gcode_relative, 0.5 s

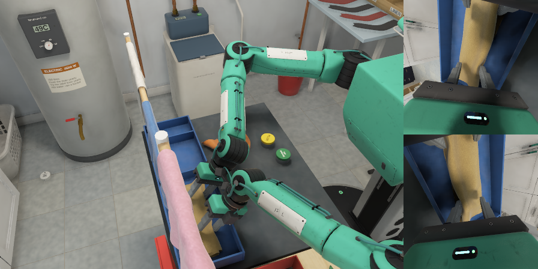R 707 -60 50, 55 -1 -84, 84 0 55, 44. L 709 59 51, 55 -2 -83, -83 1 -55, 44. Base. Camera 831 517 923, -17 -68 -71, -95 29 -5

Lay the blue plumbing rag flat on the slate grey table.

T1 G91 G1 X-17.2 Y0.0 Z28.6
T2 G91 G1 X-18.2 Y0.4 Z28.5
